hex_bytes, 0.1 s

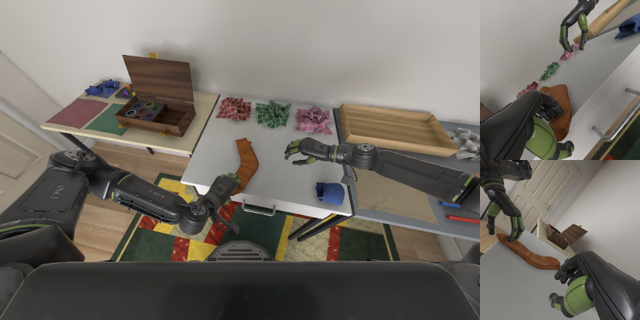R 201 510 359, -45 87 22, -78 -50 39, 24, tips 15 27 124, 21 66 125, 4 66 125, -13 67 122, -27 68 110. L -26 572 251, 16 94 30, -46 34 -82, 52, tips 15 -13 124, 21 -80 125, 4 -81 125, -13 -81 122, -28 -83 109. Base. Head 0 55. Camera 1361, 0 82 57, 100 0 0

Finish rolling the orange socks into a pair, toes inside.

800800800800800800BF180080080080080080080080080080080080080080080080980D83088B7F3806749800800800800800800800800800800800800800800800800800800800800
